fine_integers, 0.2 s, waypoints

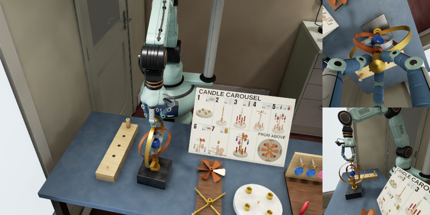R 498 25 1135, -2 1 -100, 46 -89 -2, 22, tips 0 -18 145, 20 6 145, -13 14 145. Base. Camera 1247 172 1769, -79 -13 -60, -17 98 1
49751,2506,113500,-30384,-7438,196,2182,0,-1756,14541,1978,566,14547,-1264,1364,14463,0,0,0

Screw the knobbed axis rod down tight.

49886,2531,112700,-31224,-2459,261,762,0,478,13292,-1167,-677,12580,1098,-671,12656,-76,23,1
